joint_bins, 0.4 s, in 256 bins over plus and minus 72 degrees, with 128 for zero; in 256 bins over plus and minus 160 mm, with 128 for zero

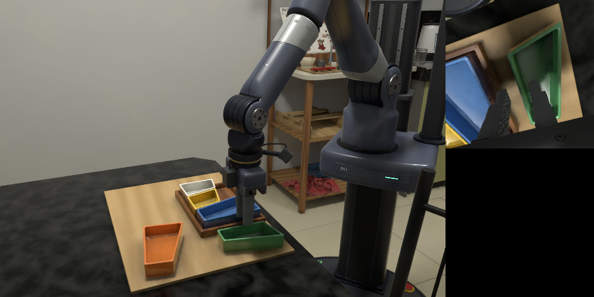R joints 20 49 85 0 45 21, 507 -161 815, 0 0 -100, 66 75 0, 26. Torso joints 480. Base. Camera 1191 176 1249, -82 -46 -35, -49 87 -1

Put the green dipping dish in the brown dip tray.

128 133 128 128 122 129 42 128 128 128 128
